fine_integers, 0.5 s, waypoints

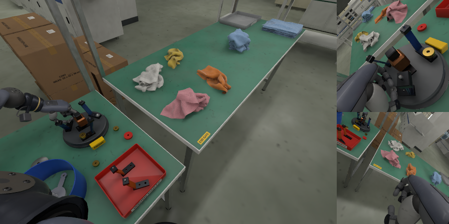R 417 -332 1131, 1 0 -100, 58 81 0, 12, tips 17 28 107, 17 66 107, 6 44 74, -10 40 66, -22 39 59. L 390 614 875, 0 1 -100, -84 54 1, 5, tips 18 -32 107, 18 -59 109, 6 -45 65, -10 -43 57, -22 -41 52. Base. Head 20 48. Camera 124 27 1440, 63 23 -74, 34 -94 0
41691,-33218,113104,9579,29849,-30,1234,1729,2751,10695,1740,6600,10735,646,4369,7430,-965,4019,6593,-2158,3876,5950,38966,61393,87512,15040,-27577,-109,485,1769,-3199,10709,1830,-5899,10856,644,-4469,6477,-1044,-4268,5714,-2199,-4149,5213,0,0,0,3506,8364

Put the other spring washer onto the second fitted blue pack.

41698,-33221,113102,9577,29850,-29,1282,1714,2676,10703,1726,6569,10721,644,4377,7449,-972,3998,6515,-2141,3878,5958,38983,61412,86955,15129,-27595,19,0,1720,-3497,10507,1920,-5369,10603,646,-4471,6468,-1060,-4287,5699,-2165,-4164,5222,-2,0,-7,3503,8364
